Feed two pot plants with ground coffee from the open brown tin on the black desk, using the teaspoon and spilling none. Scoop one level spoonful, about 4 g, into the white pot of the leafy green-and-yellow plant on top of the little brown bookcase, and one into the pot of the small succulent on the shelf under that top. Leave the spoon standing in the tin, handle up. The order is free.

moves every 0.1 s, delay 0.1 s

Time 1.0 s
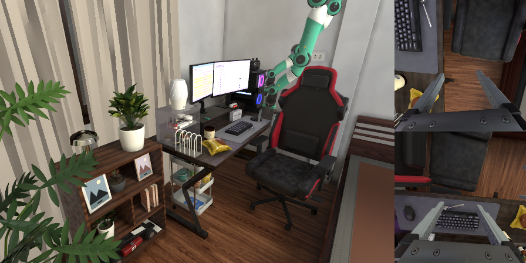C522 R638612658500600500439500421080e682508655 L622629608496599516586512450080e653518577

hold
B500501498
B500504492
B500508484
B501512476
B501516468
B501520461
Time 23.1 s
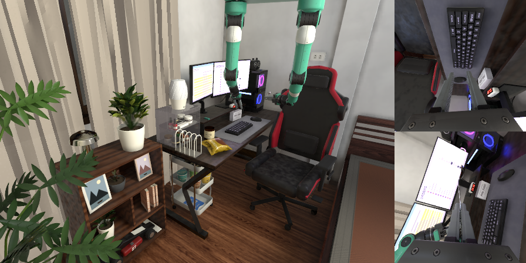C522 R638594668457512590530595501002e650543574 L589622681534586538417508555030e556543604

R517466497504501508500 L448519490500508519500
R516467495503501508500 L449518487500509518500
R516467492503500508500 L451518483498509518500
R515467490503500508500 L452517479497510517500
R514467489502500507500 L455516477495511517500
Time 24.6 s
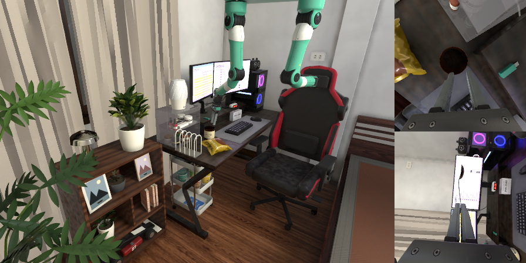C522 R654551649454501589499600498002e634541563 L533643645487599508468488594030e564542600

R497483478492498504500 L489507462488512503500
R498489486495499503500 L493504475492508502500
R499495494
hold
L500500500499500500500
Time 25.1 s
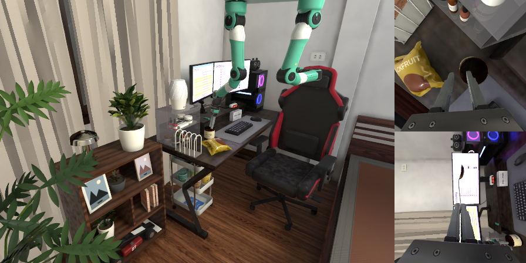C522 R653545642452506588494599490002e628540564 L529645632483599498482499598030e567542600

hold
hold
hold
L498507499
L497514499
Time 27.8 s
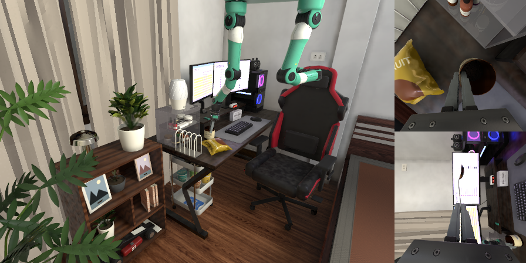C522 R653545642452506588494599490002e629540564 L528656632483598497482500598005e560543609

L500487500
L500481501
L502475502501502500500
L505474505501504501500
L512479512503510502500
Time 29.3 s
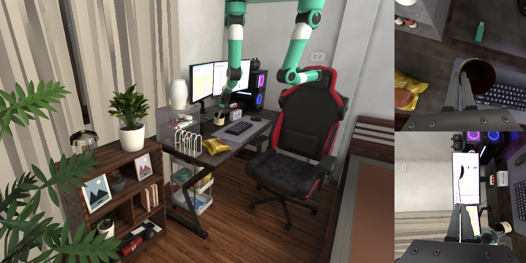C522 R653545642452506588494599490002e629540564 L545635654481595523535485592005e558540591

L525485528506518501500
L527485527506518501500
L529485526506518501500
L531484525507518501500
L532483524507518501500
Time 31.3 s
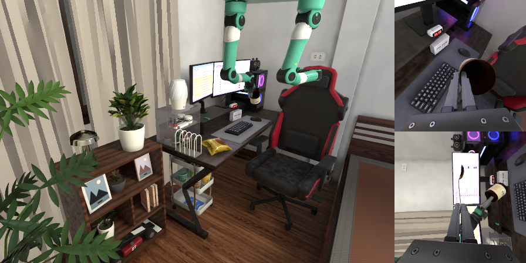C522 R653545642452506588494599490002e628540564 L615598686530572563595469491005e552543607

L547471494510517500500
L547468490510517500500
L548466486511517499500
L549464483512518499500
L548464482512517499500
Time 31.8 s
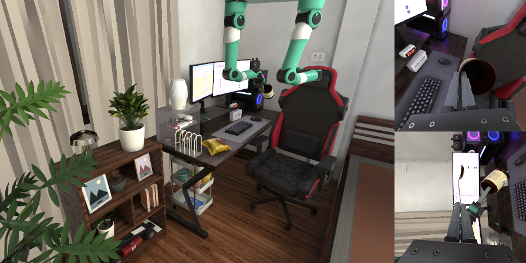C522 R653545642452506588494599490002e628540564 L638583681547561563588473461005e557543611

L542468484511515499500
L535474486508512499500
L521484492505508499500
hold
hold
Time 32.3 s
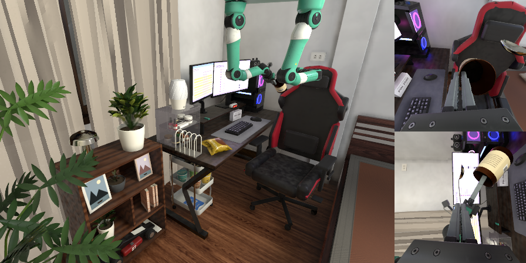C522 R653545642452506588494599490002e628540564 L656570674561551560576480439005e562543613

hold
hold
hold
hold
hold
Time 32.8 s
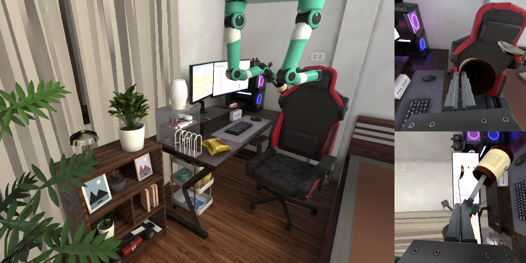C522 R653545642452506588494599490002e629540564 L656570674562551560576480438005e562543613

hold
hold
hold
B500500501
B498501506
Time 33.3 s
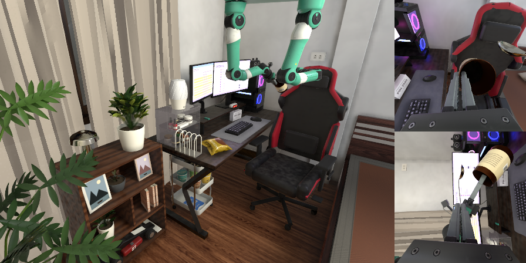C522 R653545642452506588494599490002e629540564 L656570674562551560576480438005e562543613

B494503514
B490506523
B487508531
B484510540
L500500499 B480512548
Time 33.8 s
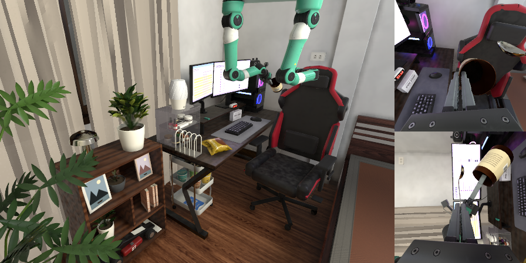C522 R645545643445506583495599490002e627540563 L645570675557551564580480444005e557543608

B477513555
B475514561
B473515567
B470517572
B468518576
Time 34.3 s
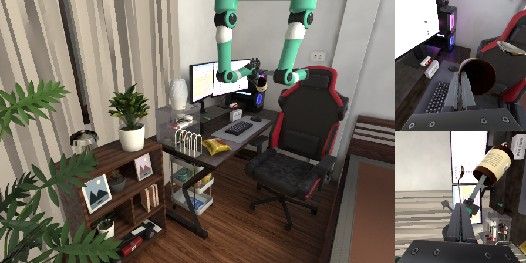C522 R621545641428506569498599489002e622540559 L614570672541551576591480463005e544543588

B467518579
B466518581
B465518582
B465519582
B466519582
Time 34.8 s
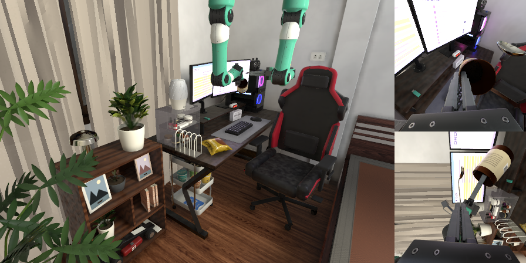C522 R590545629411506544501599489002e616540552 L575570657517551584598480492005e533543557

B467518581
B467517578
B469517574
B471516570
B473515565
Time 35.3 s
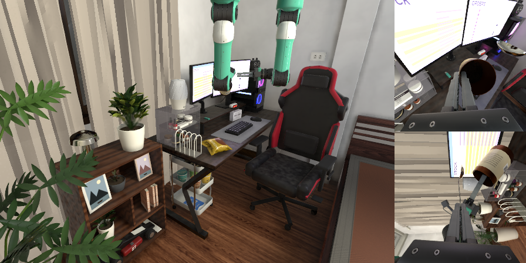C522 R565545610402506517504599489002e612540543 L543570632492551586596480521005e532543523

B476514558
B479512551
B482511544
B485509537
B489507529
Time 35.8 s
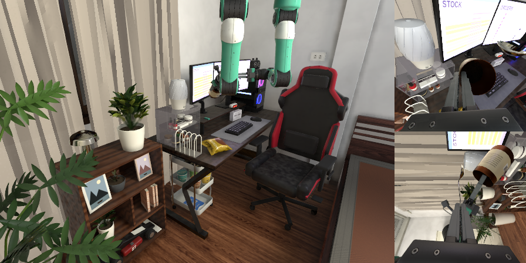C522 R552545593400506497506599490002e611540537 L526570610475551582590480539005e537543500

L500499501 B492505520
B496503511
B499501505
B500503507
B501507514
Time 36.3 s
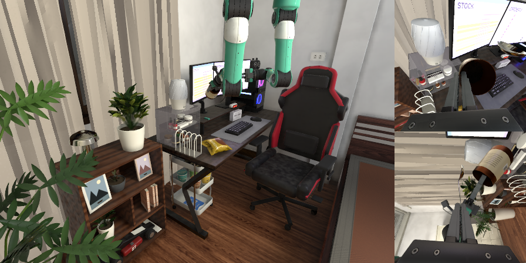C522 R549545589401506491507599491002e611540535 L521569604470551581587480544005e539543493

B502512524
B502516533
B503520542
B503524549
B503527556
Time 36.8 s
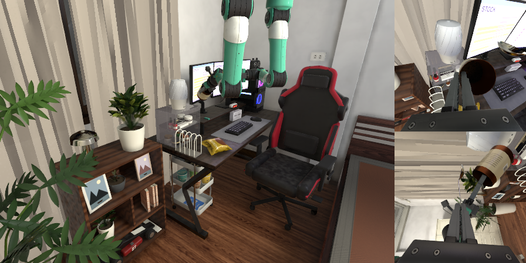C522 R535545580402506480508599492002e604540534 L506569592461551577582480554005e537543486

B503529562
B503532568
B504535573
B504537576
B504538579
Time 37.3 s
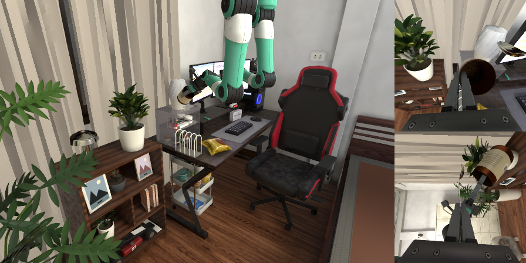C522 R509545557410506456510599494002e588540530 L478569562443551565566480573005e534543467

B503538581
B503539583
B504539583
B504539582
B504538580
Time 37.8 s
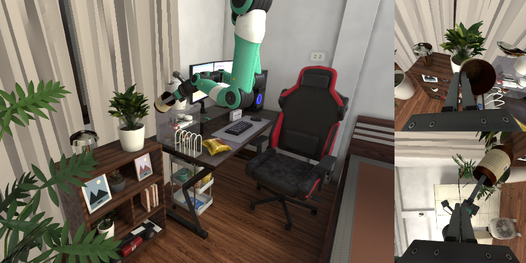C522 R486545521428506431511599497002e570540519 L455569516426551545540480589005e538543443

B503537577
B503535573
B504533569
B504530564
B503527558
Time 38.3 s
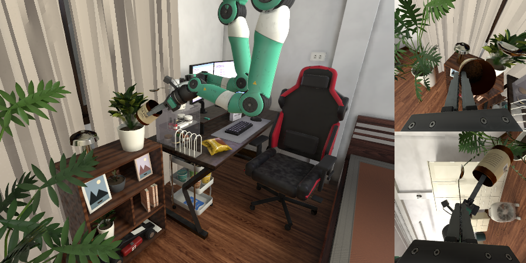C522 R476545484450506414511599500002e557540505 L448569470417551522514480597005e547543423

B503524551
B503521543
B502517536
B502513528
B501509519
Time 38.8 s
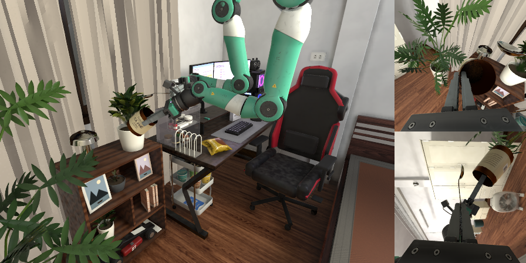C522 R475545460465506407511599502002e551540494 L450569442414551508498480598005e556543411

B501505509
hold
hold
hold
hold
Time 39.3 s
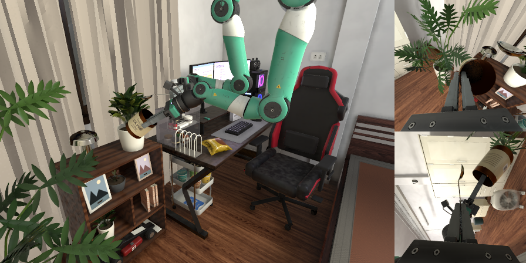C522 R475545457467506406511599503002e550540492 L450569438414551506495480598005e558543409

hold
R500501500 L500500500
R500503500 L500503500
R500506500e500507500 L500506500e500507500
R500510500e500512500 L500510500e500512500
R500514500e500516500 L500514500e500516500
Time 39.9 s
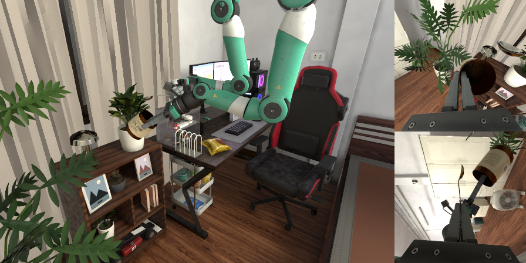C522 R475547457467506406511599503002e550540492 L450571438414551506495480598005e558544409

R500517500e500518500 L500517500e500518500
R500521500e500521500 L500521500e500521500
R500524500e500523500 L500524500e500523500
R500527500e500523500 L500527500e500523500
R500527500e500523500 L500527500e500523500
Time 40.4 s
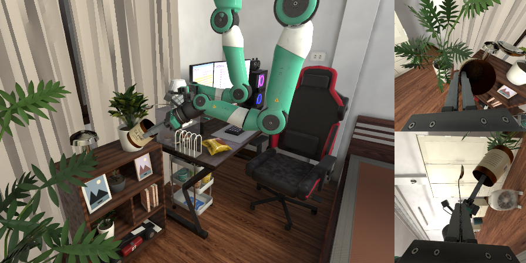C522 R476556457467506406511599503002e550549492 L450581438414551506495480598005e558553409

R500526500e500523500 L500526500e500523500
R500523500e500523500 L500523500e500523500
R500524500e500523500 L500523500e500523500
R500522500e500523500 L500522500e500523500
R500523500e500523500 L500523500e500523500
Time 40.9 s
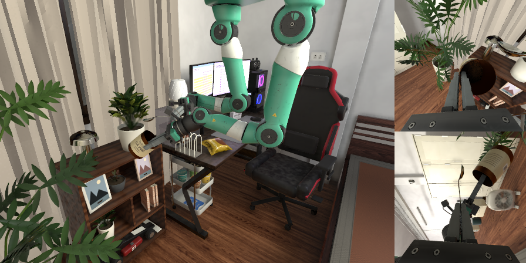C522 R476569457467506406511599503002e550560492 L450593438414551506495480598005e558564409

R500523500e500523500 L500523500e500523500
R500523500e500523500 L500522500e500523500
R500523500e500523500 L500523500e500523500
R500522500e500523500 L500522500e500523500
R500522500e500523500 L500523500e500523500
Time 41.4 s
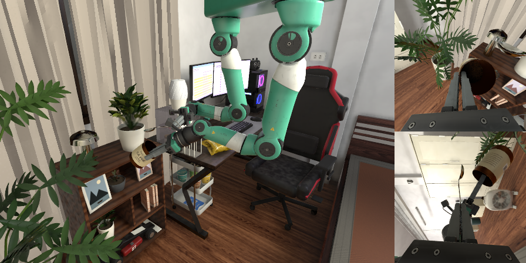C522 R476580457467506406511599503002e550571492 L450604438414551506495480598005e558575409

R500522500e500523500 L500522500e500523500
R500524500e500523500 L500524500e500523500
R500524500e500523500 L500523500e500523500
R500523500e500523500 L500523500e500523500
R500522500e500523500 L500522500e500523500
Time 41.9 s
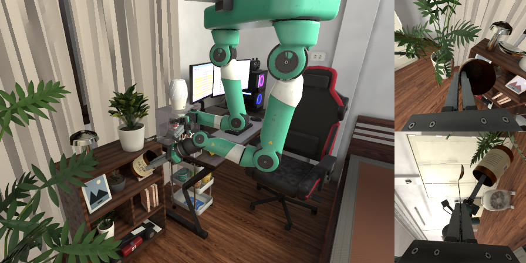C522 R476591457467506406511599503002e550582492 L450615438414551506495480598005e559586409

R500522500e500523500 L500522500e500523500
R500522500e500523500 L500522500e500523500
R500522500e500523500 L500522500e500523500
R500522500e500523500 L500522500e500523500
R500524500e500523500 L500523500e500523500
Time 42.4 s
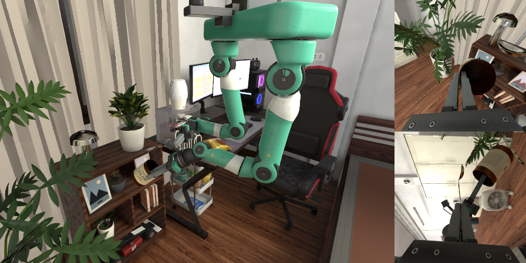C522 R476601457467506406511599503002e550593492 L450626438414551506495480598005e559597409

R500524500e500523500 L500523500e500523500
R500523500e500523500 L500523500e500523500
R499522500e500523500 L500522500e500523500
R499523500e500523500 L500523500e500523500
R500524500e500523500 L500523500e500523500
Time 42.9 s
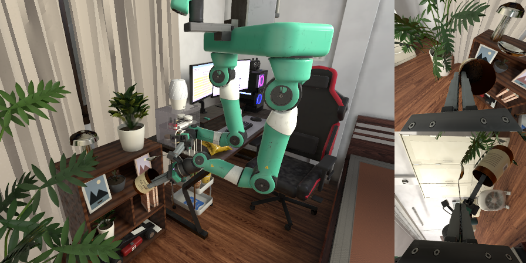C522 R475613457467506406511599503002e550604492 L450637438414551506495480598005e559608409

R500523500e500523500 L500523500e500523500
R500522500e500523500 L500522500e500523500
R500522500e500523500 L500522500e500523500
R500523500e500523500 L500523500e500523500
R500523500e500523500 L500523500e500523500
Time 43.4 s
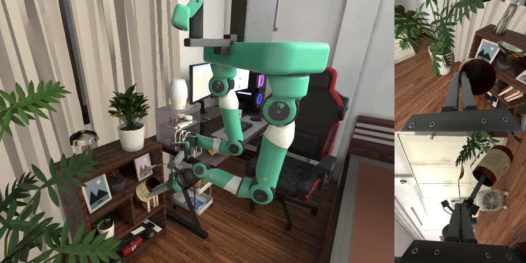C522 R475624457467506406511599503002e550616492 L450648438414551506495480598005e559619409

R500523500e500523500 L500523500e500523500
R500522500e500523500 L500522500e500523500
R500522500e500523500 L500522500e500523500
R500523500e500523500 L500522500e500523500
R500523500e500523500 L500523500e500523500
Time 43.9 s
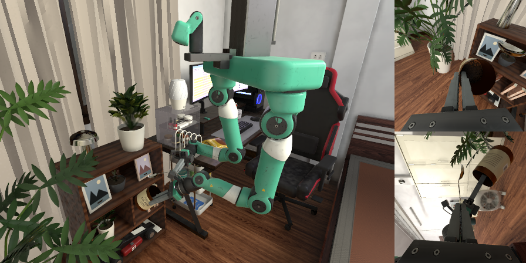C522 R476634457467506406511599503002e550627492 L450659438414551506495480598005e559630409

R500522500e500523500 L500522500e500523500
R500519500e500523500 L500519500e500523500
R500515500e500521500 L500515500e500521500
R500511500e500516500 L500511500e500516500
R500508500e500510500 L500507500e500510500
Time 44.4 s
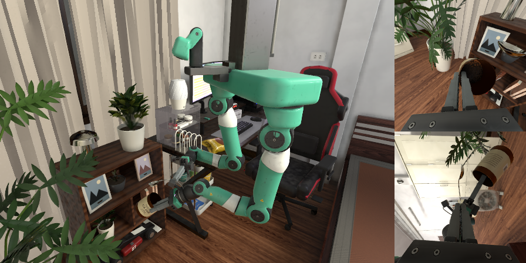C522 R476644457467506406511599503002e550637492 L450668438414551506495480598005e558641409

L500504500
hold
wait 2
R500501500
R500504500e500503500 L500503500e500503500
R500511500e500510500 L500510500e500510500
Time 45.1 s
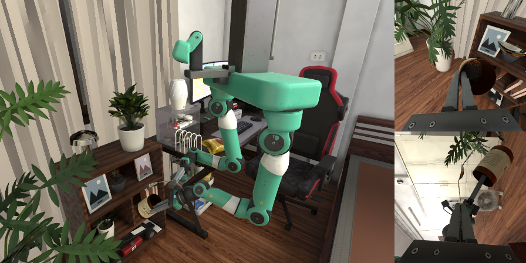C522 R476645457467506406511599503002e550640492 L450669438414551506495480598005e558643409

R500519500e500518500 L500519500e500518500
R500526500e500523500 L500526500e500523500
R500530500e500524500 L500530500e500524500
R500527500e500524500 L500527500e500524500
R500525500e500524500 L500525500e500524500
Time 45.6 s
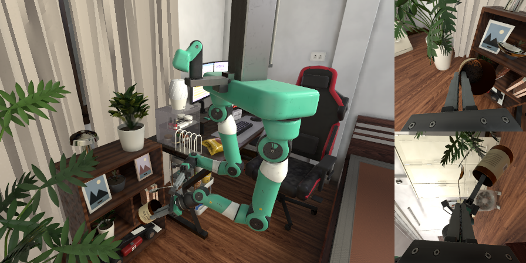C522 R476654457467506406511599502002e550648492 L450679438414551506495480598005e559651409

R500524500e500524500 L500523500e500524500
R500523500e500524500 L500523500e500524500
R500520500e500524500 L500520500e500524500
R500513500e500520500 L500513500e499520500
hold
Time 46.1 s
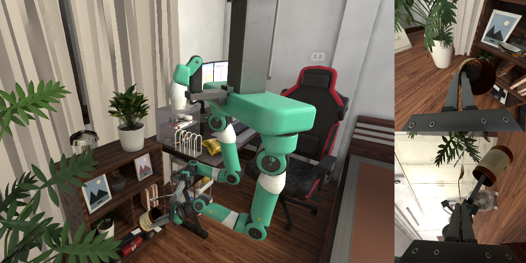C522 R476666457467506406511599503002e550659492 L450690438414551506495480598005e559663409

hold
hold
L500501500
hold
R500499500500501500500 L499499501
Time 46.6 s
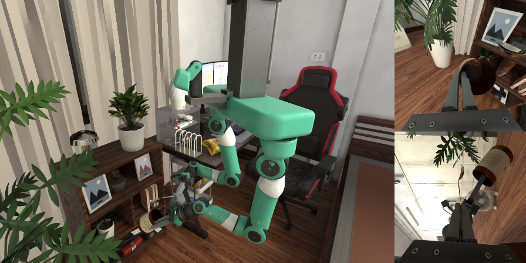C522 R476667457467506406511599503002e550662492 L450691438414551506495480598005e558665409

R500491501500505499500 L493490501500499504500
R501481502501510499500 L486479502501498509500
R502476502501513499500 L480470504501497512500
R502477502500512499500 L477466504501496514500
R500485500500504499500 L476464504501496514500
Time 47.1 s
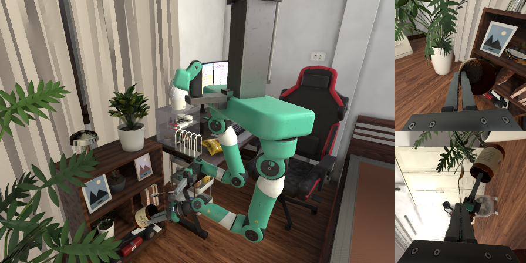C522 R476660458456508411513599503002e556659488 L445683439409541504494479598005e556665410

R496494498500494500500 L476465504501496514500
R492500496500487500500 L478467505501497513500
R490503496500486500500 L481471504501497512500
R488508497500490499500 L488481501501498511500
R487513498 L495492500500499510500
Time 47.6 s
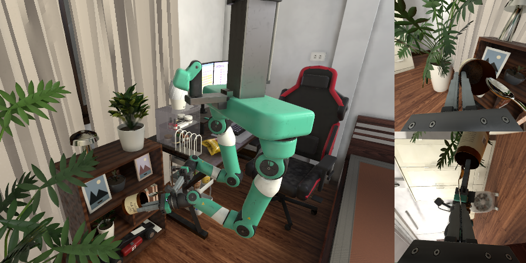C522 R473658457466508406513599504002e550662492 L434668441402521499493476597005e549664414

R483517499501499498500 L500500499500500510500
R480517499501501497500 L501502500500500510500
R478515497502502496500 L500502500500500508500
R478512495502503496500 L499501501500500505500
R479509493502503496500 L500501500500500503500
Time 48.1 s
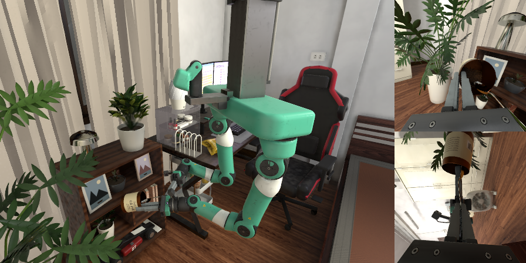C522 R465666456468511406518598505002e542664497 L434667441400506498497475597005e550664414

R479507493501504496500 L500501500500500503500
R479505494501505497500 L500501500500500503500
R478504495501506497500
R479504495501506498500 L500500500500500502500
R482503494500506498500
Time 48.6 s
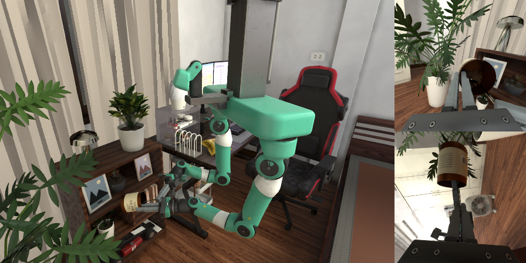C522 R454669453462515409524597505002e537665500 L434668441400502498498475597005e550664414

R487502495500506500500 L500500500500500502500
R493502496500505502500
R498505496499504507500 L500500500500500502500
R500509496498504511500
R500511497498503515500
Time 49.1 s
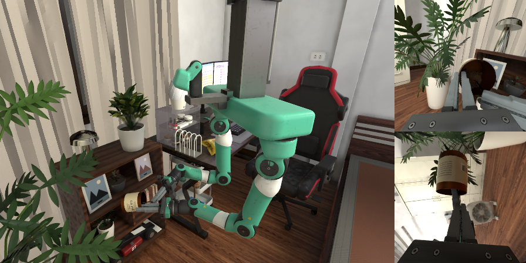C522 R450670450454512412520598503002e537665501 L434668441400499498498475597005e550664414

R500511498498503516500 L500499500501500501500
R498508500498502516500
R498504501498501515500 L500499500500500500500
R497500501499499513500
R497497502499498511500 L500500500500500499500
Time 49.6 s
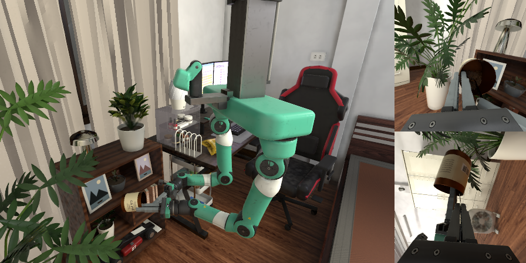C522 R449674450450497413495600499002e539665501 L434668441400499498499475597005e550664414

R501496504499497507500 L499500500500500498500
R507495506499496503500 L499499500500500497500
R516493508500494499500 L500499499500500497500
R523490509501492497500 L501499499500500496500
R525490509501491497500 L501499500500500496500
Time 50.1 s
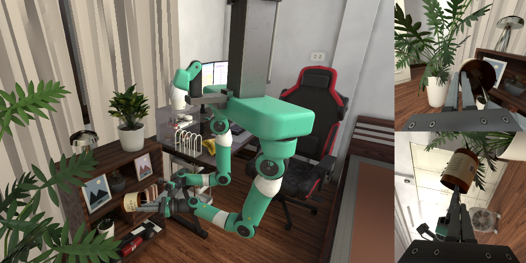C522 R453671453457493410488599498002e537665500 L434668441400503498498475597005e550664414

R522491508500492497500 L500499500500500497500
R514494505500495498500 L500499500500500498500
hold
R501499500500499500500 L500500500
R500500500
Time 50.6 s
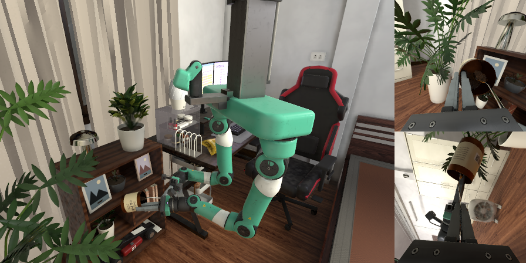C522 R460668455464495407492600498002e540665499 L434667441400507498496475597005e550664414

hold
hold
hold
R506497502500499500500 L500499500
R513494504500497500500 L500499500500500499500
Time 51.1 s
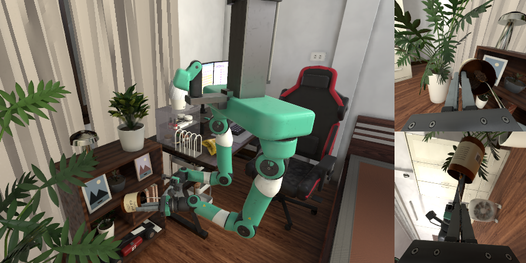C522 R460668455465495407492600498002e539665499 L434668441400507498496475597005e550664414

R520492505500496499500 L500499500
R524492505500495499500 L500499500501500498500
R523492505500496499500 L500499500500500498500
R520492506 L500499500500500498500
R515491509500500500500 L500499500500500497500
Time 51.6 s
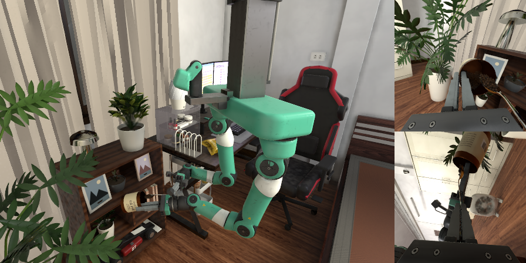C522 R470665457470496405493600498002e543664496 L434667441401510498496475597005e550664414

R512490514499503501500 L500499500500500496500
R508490516499505502500 L500499500500500496500
R506490516499506502500 L500499500500500497500
R502489517500506501500
R498486519500507500500
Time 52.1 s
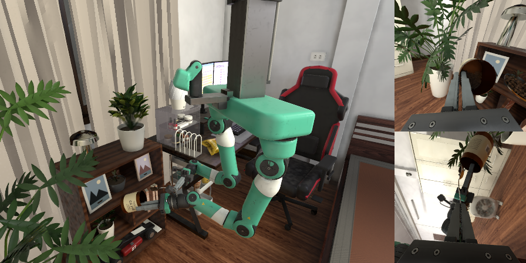C522 R475660464464495407492600498002e546663490 L434667441401516498494476597005e549664415

R492482522500509500500
R487479525500510501500
R483476529500511500500
R479474531499512500500
R477471532499512500500
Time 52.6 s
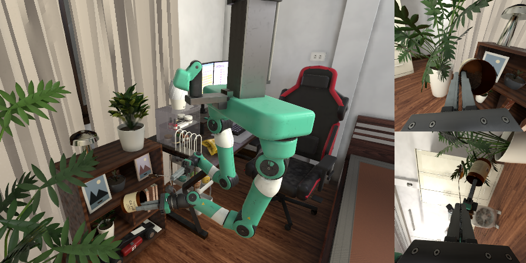C522 R470651476450496414492600500002e542663488 L434667441401516498494476597005e549664415

R476471533499513500500
R477471533499513500500
R478472532499513500500
R480472532499512500500
R482472532500513501500
